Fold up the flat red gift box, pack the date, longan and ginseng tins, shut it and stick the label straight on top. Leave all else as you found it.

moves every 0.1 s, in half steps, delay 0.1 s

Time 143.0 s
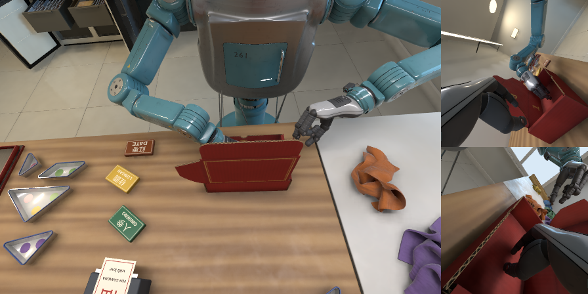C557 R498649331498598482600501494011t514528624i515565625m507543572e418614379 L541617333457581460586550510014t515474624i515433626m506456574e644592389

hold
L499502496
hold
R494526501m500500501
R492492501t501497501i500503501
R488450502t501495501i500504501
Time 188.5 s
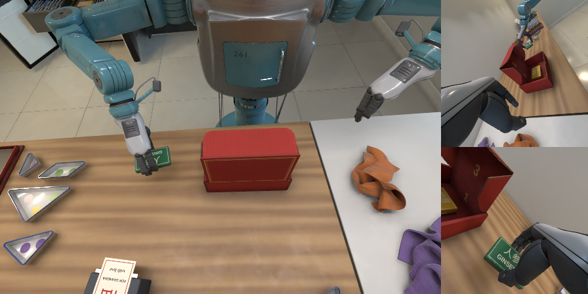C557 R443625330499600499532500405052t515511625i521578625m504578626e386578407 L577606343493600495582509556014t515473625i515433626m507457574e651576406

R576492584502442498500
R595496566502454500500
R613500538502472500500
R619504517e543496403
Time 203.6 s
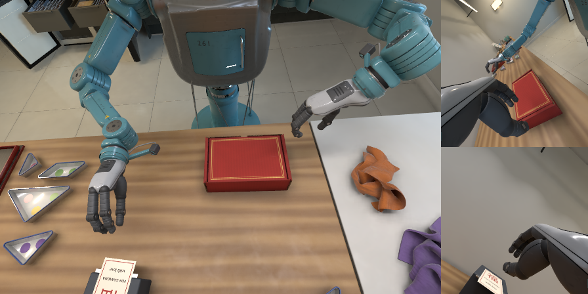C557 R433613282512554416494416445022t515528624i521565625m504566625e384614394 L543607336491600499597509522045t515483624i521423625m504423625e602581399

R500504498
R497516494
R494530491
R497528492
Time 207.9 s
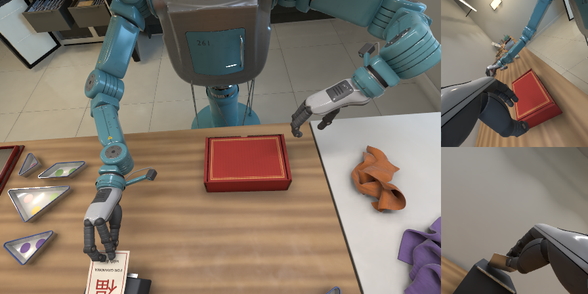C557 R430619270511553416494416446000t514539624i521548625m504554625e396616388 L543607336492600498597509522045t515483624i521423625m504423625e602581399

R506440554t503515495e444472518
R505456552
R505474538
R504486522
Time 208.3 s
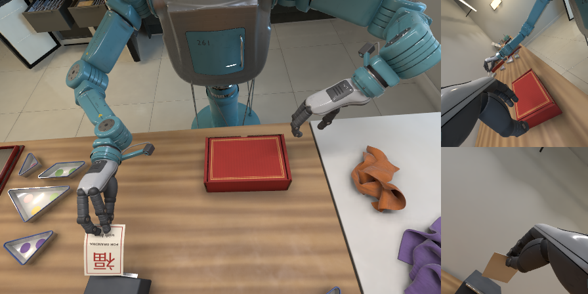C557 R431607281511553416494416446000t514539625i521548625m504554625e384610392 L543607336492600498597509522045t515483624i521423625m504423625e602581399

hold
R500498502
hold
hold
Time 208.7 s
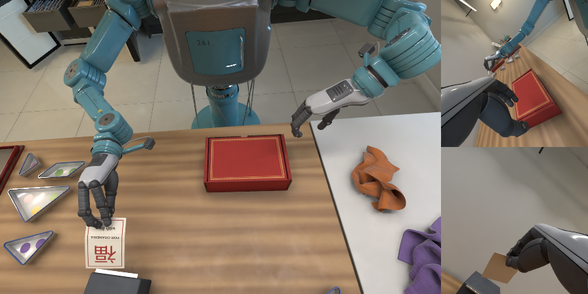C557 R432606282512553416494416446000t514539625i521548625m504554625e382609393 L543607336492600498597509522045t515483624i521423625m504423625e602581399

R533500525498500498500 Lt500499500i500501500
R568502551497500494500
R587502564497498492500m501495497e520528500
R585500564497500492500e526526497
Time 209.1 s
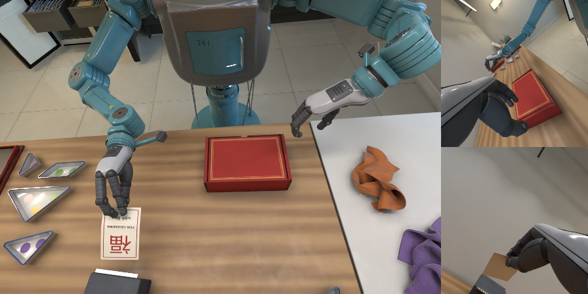C557 R441607289513552416492416447000t514539625i521548625m504554625e384612394 L543607336492600498597508522044t515482624i521423625m504423625e602581399

R585502564499500494500e534528496
R585502564499500494500e542532496
R584502562497500492500e546532496
R584502562497500492500
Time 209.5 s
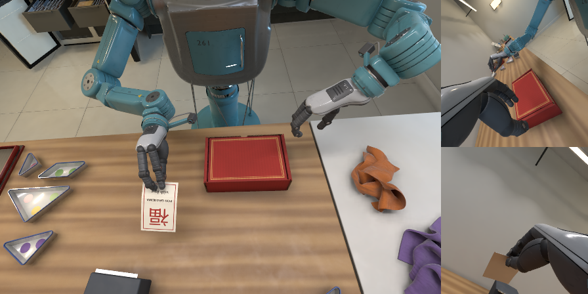C557 R459607303515550415488415448000t514539625i521548625m504553625e390618393 L543607336492600498597508522044t515482624i521424625m504423625e602581399

R584502562497498492500
R583502564497498494500
R582502562497500494500e565528498
R584500562497500492500e571522499
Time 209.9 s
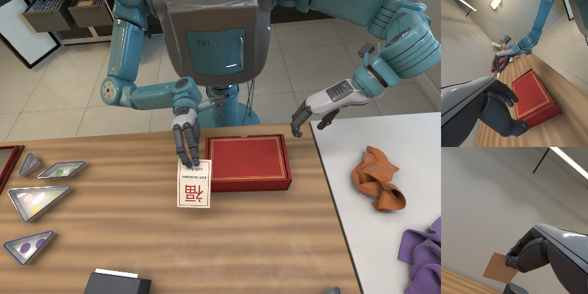C557 R476607316519547414484415450000t514539625i521548625m504553625e403626393 L543607336492600498597508522044t515482624i521424625m504423625e602581399

R584502562499500492500t504515494i500496498m500496498e574522503
R583502564499500494500e577522508
R582504562497500494500e579520510
R580508559497500494500e574518515
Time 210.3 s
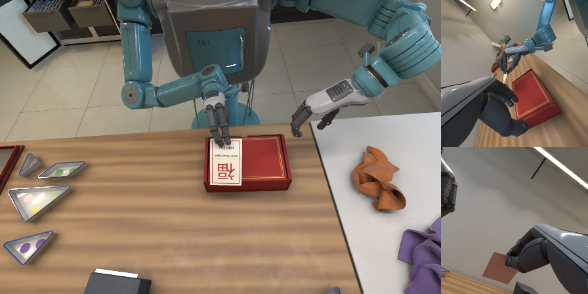C557 R494607330521544413479415452000t515539624i521548625m504553625e418631393 L543607336492600498597508522044t515482624i521424625m504423625e602581399

R557528543499498494500e548518520
R533550526499498496500e520520523 L496502499500502500500
R513562516e502520522 L470518483500508498500
R505558515502500500500e496518521 L447534467501514494500
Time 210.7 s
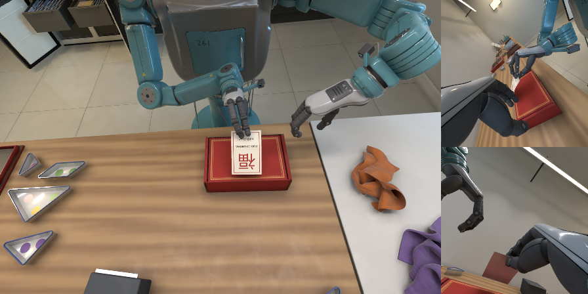C557 R505614338523542412476415453000t515539624i521548625m504553625e429635397 L542607335492600498598508521044t515482624i521424625m504423625e601581399

R499550516504500501500e493516519 L434540461501518492500
R497542519506500501500e495514517 L432538462501518492500
R499536516508500501500 L437536465501518494500
R500532510510500500500 L445532467501516494500
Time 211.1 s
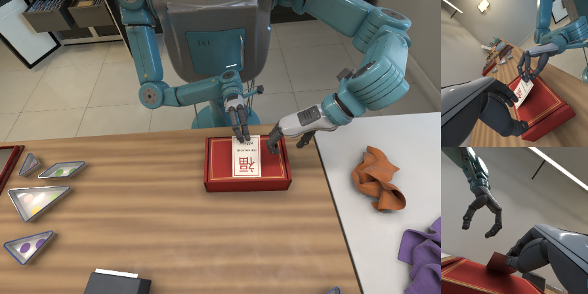C557 R505625342522545414477417450000t515539624i521548625m504553625e428638401 L529616327497600500600503508044t515482624i521424625m504423625e589583388

R499528506510500500500 L464524478499510494500
R501524504510500500500 L479512487
R500514502t504516495i499497499 L493504495500502500500
hold
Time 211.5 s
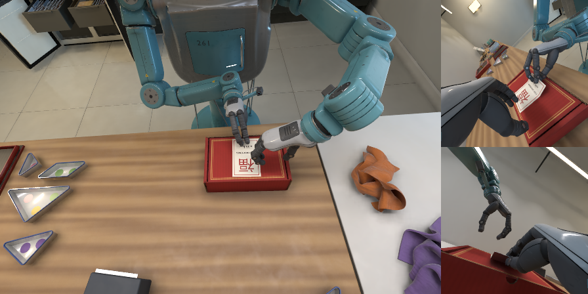C557 R505630343522551417477420444000t515539624i521548625m504553625e428640404 L522620323500600500600500501044t515482624i521424625m504423625e579584381

L500500500
R500500500
hold
hold
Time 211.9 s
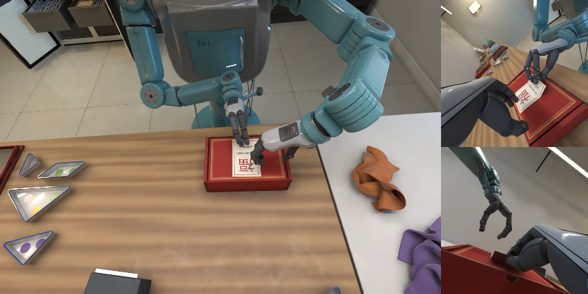C557 R505631343522551417477420444000t515541624i521550626m504554625e428640404 L522620323500600500600500501044t515482624i521424625m504423625e578584381

hold
L502498500
hold
Ri499494498m500494497
hold
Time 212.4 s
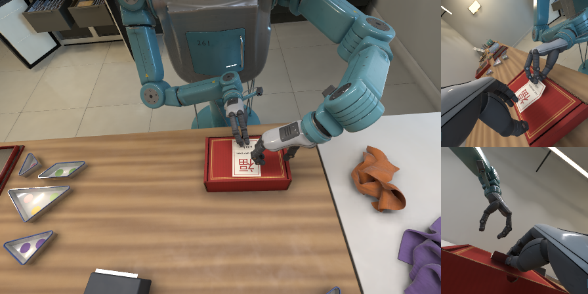C557 R505631343522551417477420444000t515541624i521550626m504554625e428640404 L522620323500600500600500501044t515482624i521424625m504423625e578584381

hold
R498500502500498500500 L484510515e509500506
R499500504 L469520532
R497500505500498500500 L462524539
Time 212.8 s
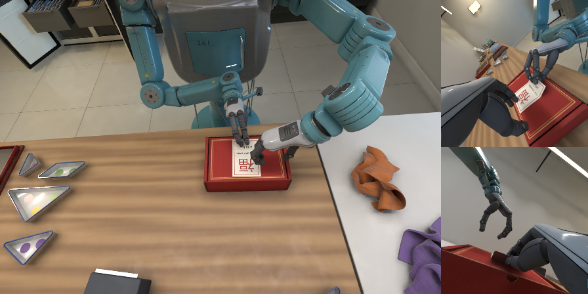C557 R505631343523551417477420444000t515541624i520550626m504554625e428640404 L521620324500600500600500501044t515482624i521424625m504423625e579584381

R499500504500496500500 L464524537
R499500504 L471532530
L477540520
L488536510
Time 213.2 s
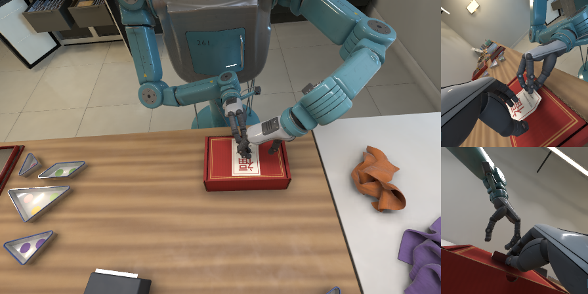C557 R505631344525551418479420444000t515541624i520550626m504554625e426640404 L513627332500600500600500501044t515482624i521424625m504423625e581588383

L494528503
R500500500 L500522500
L500522500
L502522500
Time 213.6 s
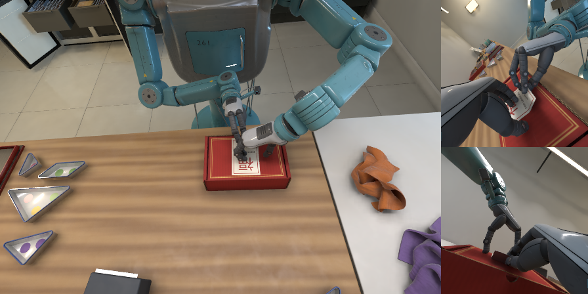C557 R505631344524551418479420444000t515541624i520550626m504554625e426640404 L512632333499600500600501501043t515482624i521424625m504424625e581590384

L502528500500500498500
L502530500
Lm500499501
Lt500499500i500500501
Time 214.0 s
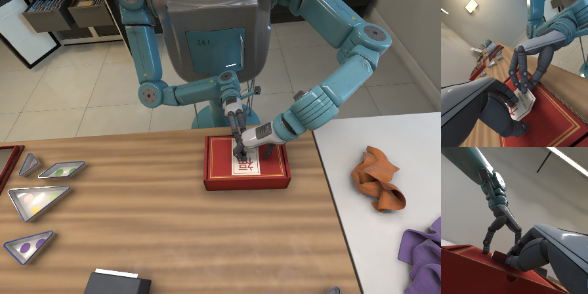C557 R505631344524551418479420444000t515541624i520550626m504554625e426640404 L511632333500600499600500501044t515483624i521424625m504425624e581591384

hold
Rt503511496i500495498m501495498 Lm500498502
Rt501504499i500498500m500498500 L506526499i500499501
Rt500499500i500501500m500501500 L506522499m500497502
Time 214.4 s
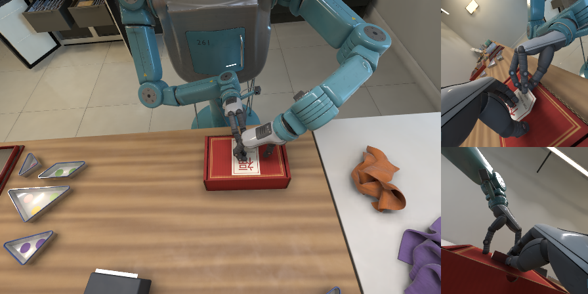C557 R505631344524551418479420444000t515540625i521550625m504554625e426640404 L511632333499600499600501501043t515484624i521425625m504425625e581591384

R500498500t500499500 Lt500498500i500498500
R500496498t500498500i500502501m500502500 Lt500498500m500496501
Rt500498500i500503501m500503500 Lt500498500
R502496500t501495499i500508500m500506500
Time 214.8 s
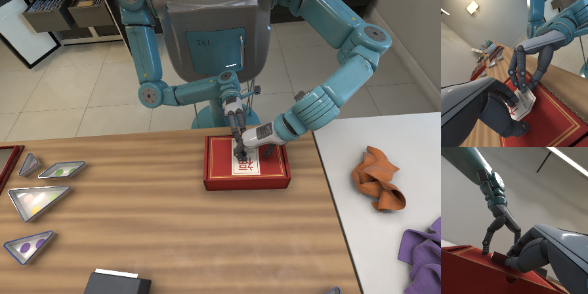C557 R505630344524551418478420444001t514537625i521552626m504555625e426640404 L512632333499600499600501501044t515483624i521424625m504425625e581591384

Rt501492499i500509499m500508500 L502522500
R500498500t502493499i500509499m500505500
Rt502495499 Lt500498501m500496502
Ri500502500
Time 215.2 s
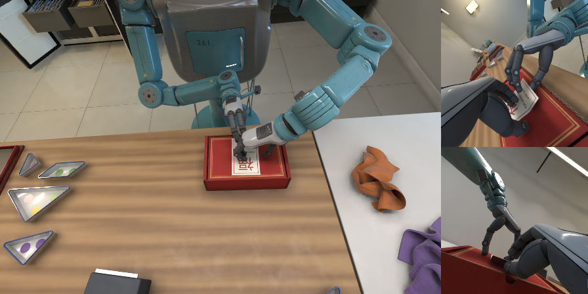C557 R505630344524551418478420444017t514529624i521562625m504562625e426640404 L512632333499600499600501501044t515483624i521424625m504424625e581591384

R502498502t502498499
Rt503499500
Rt503500500
R501498504 Lt499499500
R501498508t503502500
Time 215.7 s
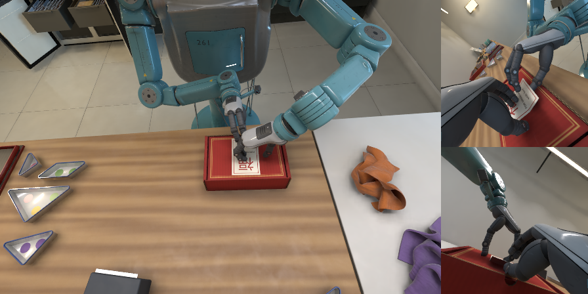C557 R505630344524551418478420444019t514528624i521562625m504562625e426640404 L512632333500600499600500501043t516482625i521423625m505424625e581591384

R501498516t503502501 Lt499499499m499496502
R503496526t503503500
R503494536t503503500e503506508 Li500500501
R502494544t502503500e504506509
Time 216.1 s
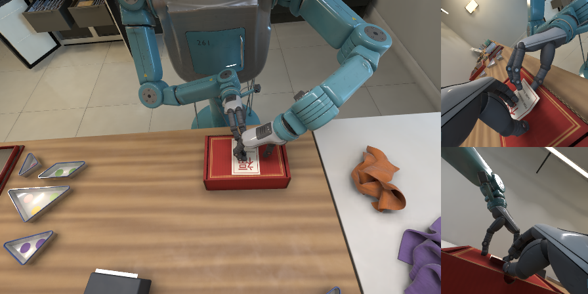C557 R504630346524551417478420444018t515528625i521562625m504562625e426641405 L511632333499600499600501501043t516482624i521423625m505424625e581591384

R502494542 Lm499495503
R500496535502500500500t499502500 Li499501500
R499498516t498501500
R501502504 Lt499501500m499495502
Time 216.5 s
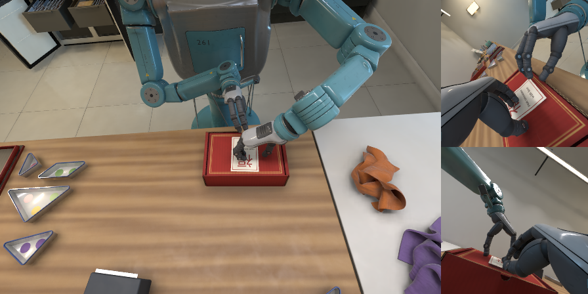C557 R505628355525551418478420444016t517531625i521562625m504562625e427642408 L511632333498600499600502500043t515481624i521423626m504424625e582591384

hold
hold
hold
hold
Lt499501501i500501499
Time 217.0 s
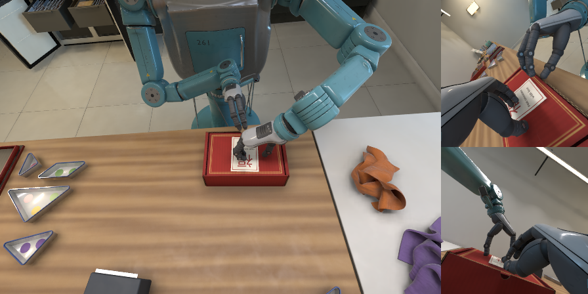C557 R505628356525551418478420444015t515532625i521562625m504562625e427642408 L511632333498600499600502500043t515482624i521424626m504424625e582591384

R501502496
Lt499502501
hold
Li500499500
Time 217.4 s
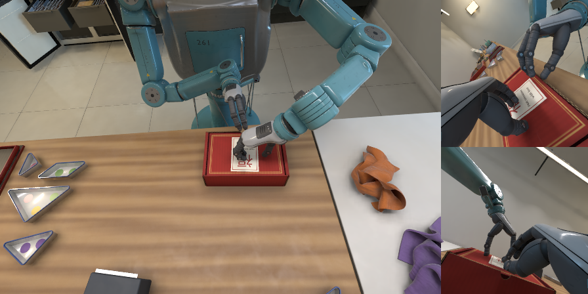C557 R505628356525551418478420444015t515532625i521562625m504562625e427642408 L511632333499600499600501501042t515481625i521425625m504424625e582591384

Lt499503500
R489484496t500494500i500505500m500505500 L504510497t500495500i500504501m500504501
R469452497t500489500i500511500m500511500 L502488500500500500500m500505500e504486499
R450428495505498503500t500484500i500516500m500514500e469484475 L497478496500492500500i500504500
R441424490509492506500t500486500i500514500m500514500e455476467 L488480492500476502500t500495500i500506500m500507499
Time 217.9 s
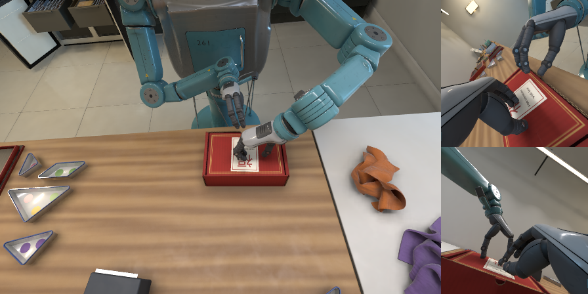C557 R502624355525552418478420443024t515527625i521566625m504567625e426642407 L512632333499600499600501500037t515479625i521427626m504426626e582590384

R434430482514486512500e444468461 L486494490500464502500t500497499i500504499m500502499
R430434474519480517500e436460459 L486500488500460502500t501490498i500507499m500504499
R428436472522478520500e433450455 L487502486500460500500t500498500i500502500m500501500
R428438472524478522500e433440455 L485502486500460500500t500493499i500504500m500503500
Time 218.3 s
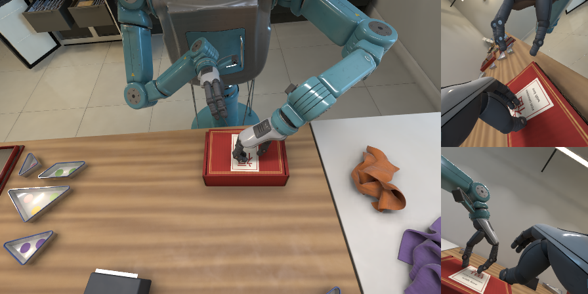C557 R488609352528562426491426434051t515514625i521580625m504580625e414635399 L509629331498600499597502523026t516473624i521433625m504431625e584588385

R428440472524478522500e434432459 L486504488500460502500t499504501i500498501m500501501
R428440474524476522500e435426465 L486502488500462502500
R446454481519480517500e449442475 L490510490500470502500
R474478491 L493524495t500502500
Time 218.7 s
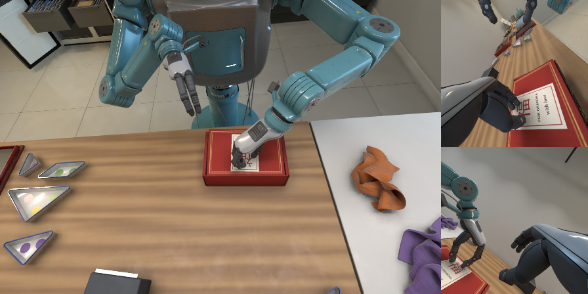C557 R473596347527577443514438423051t515514625i521580625m504581625e400621390 L506630328498600499587502550023t515472624i521433626m504433625e584586385

R495496497 L500530500500496500500
hold
L502506500
L500490500
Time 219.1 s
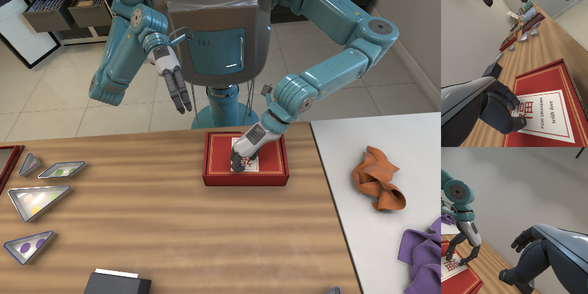C557 R470593346527581447519442421052t515514625i521580625m504581625e397617389 L505632328498600498583503555026t515474624i521432626m504433626e584587384

L502482520
L501486553
R500500502 L503506558
L502528532
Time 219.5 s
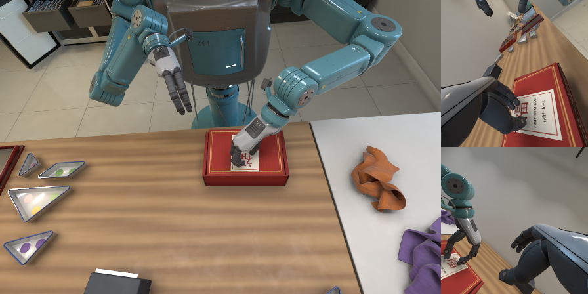C557 R470593346527581447519442421052t515514625i521580625m504581625e397618389 L505629332498600498583503555026t515474624i521432626m504433626e586586386

L499532508
L500518502
L502506502m500499500
L502490500
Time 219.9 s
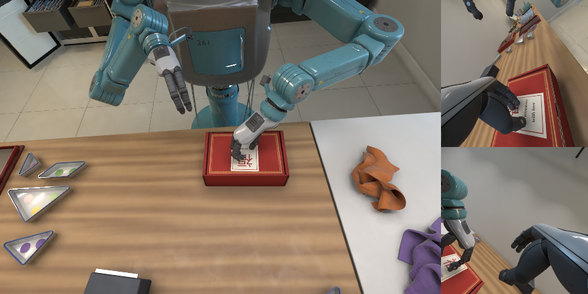C557 R470593346527581447519442421052t515514625i521580625m504581625e397618389 L505632337498600498583503555025t514473624i521433626m504433625e588588388

L501480518t501501501
L501482553e523484516
L503502558
L500526533
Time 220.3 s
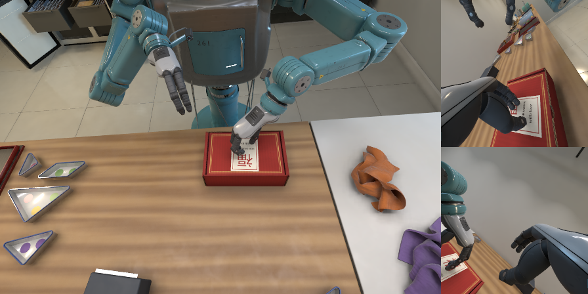C557 R470593346527581447519442421052t515514625i521580625m504581625e397618389 L506630342498600498583503555027t515474625i521432626m504432625e591586389

L499534506
L500520498
L502506500
L502490500t500498500
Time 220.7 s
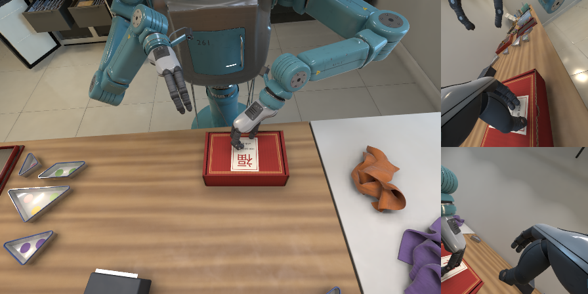C557 R470593346527581447519442421052t515514625i521580625m504581625e397618389 L506632346498600498583503555027t515475625i521432626m504432625e592587391

L502468500
L506444499
L528438499498508502500t500500499
L565448498498518502500
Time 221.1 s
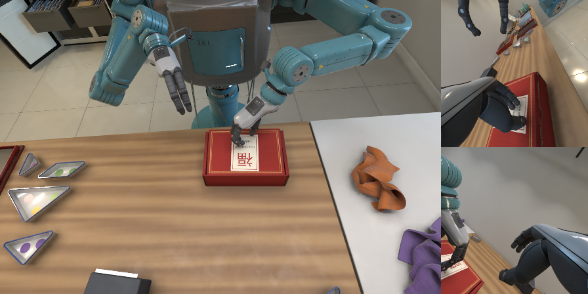C557 R470593346527581447519442421052t515514625i521580625m504581625e397618389 L506626346498600498583503555026t515473625i521432626m504432625e593584390

L593458497498524502500t500501500
L603462498501526504500
L604464499501528504500
L604464499499528504500e534490543
